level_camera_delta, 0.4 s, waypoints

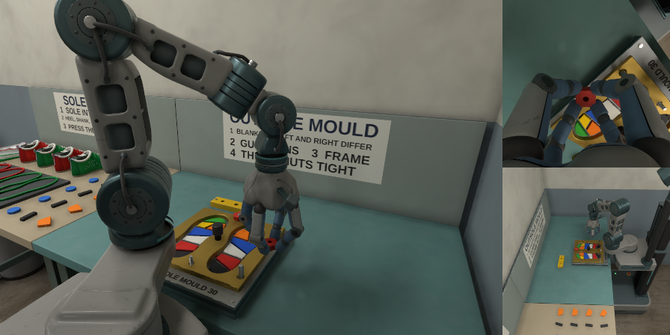R 39 351 530, 1 100 0, -88 0 47, 24, tips 0 -22 157, 21 0 157, 0 21 157, -22 0 157. Base. Camera 450, 0 34 94, 100 0 0

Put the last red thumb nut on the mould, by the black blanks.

R388501503499430501485t500508497i488500494m500484493r515500493 B500500500
